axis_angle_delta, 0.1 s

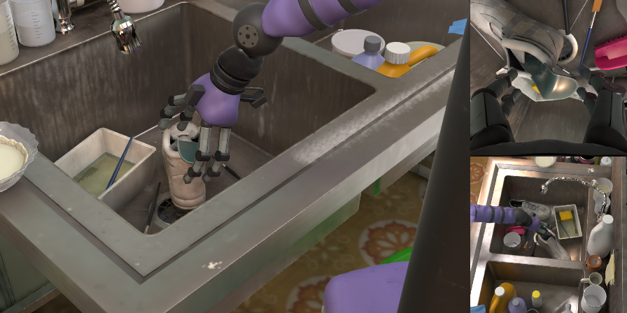R 563 352 135, 5 45 -89, -88 -40 -26, 99, tips 19 -57 147, 18 58 147, -18 58 147, -18 -58 147. Camera -308 277 796, 79 -1 -61, 0 -100 0

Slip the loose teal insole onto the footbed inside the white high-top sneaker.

position: -0.2 -0.4 0.0; rotation: -0.31 -0.29 -0.90 6.7; gripper: 7.9; thumb: 0.0 1.0 0.0; index: 0.0 -1.1 0.0; middle: 0.0 -1.1 0.0; ring: 0.0 1.2 0.0
